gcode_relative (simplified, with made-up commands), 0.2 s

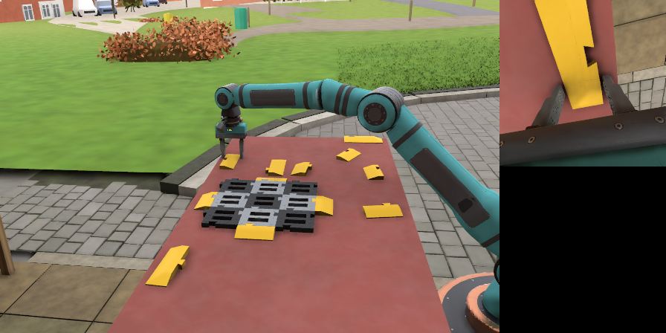R 1009 -269 812, 0 0 -100, 99 12 0, 58. Base. Camera 468 1278 1407, 27 -89 -37, -96 -28 -4

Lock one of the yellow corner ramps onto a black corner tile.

G91 G1 X0.1 Y-0.1 Z-0.4 A0.0 B-0.1 C-0.5 S38.0
